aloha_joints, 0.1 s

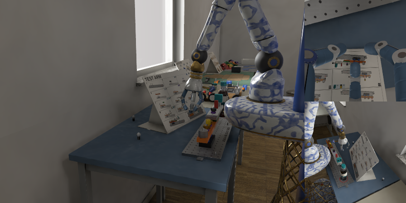R joints -20 18 -11 140 18 15 -55, 383 62 120, 13 4 -99, 67 73 12, 32, tips 0 -24 146, 22 12 146, -20 12 146. Torso joints 585. Base. Camera 85 1222 445, 38 -89 -24, -92 -39 -2
[-0.354, 0.317, -0.199, 2.439, 0.319, 0.268, -0.955, 0.23, 0.000, -0.024, 0.146, 0.022, 0.012, 0.146, -0.020, 0.012, 0.146, 0.585, 0.000, 0.000, 0.000]

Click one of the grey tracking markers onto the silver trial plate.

[-0.191, 0.254, -0.199, 2.425, 0.320, 0.330, -1.075, 0.23, 0.000, -0.024, 0.146, 0.022, 0.013, 0.146, -0.021, 0.012, 0.146, 0.585, 0.000, 0.000, 0.000]
